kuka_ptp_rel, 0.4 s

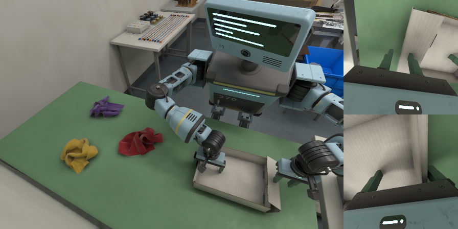R joints 130 20 -104 98 96 -77 74, 493 -51 14, 0 1 -100, 5 -100 -1, 106. L joints 122 50 -81 111 95 -98 64, 482 233 94, 0 -2 -100, 5 -100 2, 40. Torso joints 334. Base. Camera 855 -37 751, -61 -31 -73, -40 91 -5

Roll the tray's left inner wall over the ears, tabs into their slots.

R: PTP_REL {A1 -0.02, A2 0.08, A3 0.00, A4 0.01, A5 -0.01, A6 0.03, A7 -0.07}
R: GRIP(106.3)
L: PTP_REL {A1 0.07, A2 -1.24, A3 -0.34, A4 -0.25, A5 -0.39, A6 -0.55, A7 1.24}
L: GRIP(40.5)
